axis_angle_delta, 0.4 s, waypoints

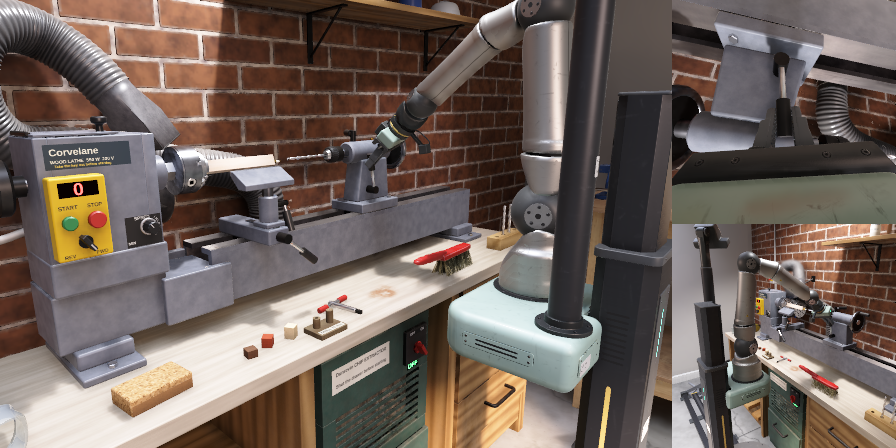R 543 -79 311, 71 1 -70, -19 96 -18, 19. Base. Camera -320 955 451, 68 -70 -23, -72 -70 -1

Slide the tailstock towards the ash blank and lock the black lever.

position: 0.0 0.5 -0.1; rotation: -0.60 0.48 0.63 0.7; gripper: 5.0
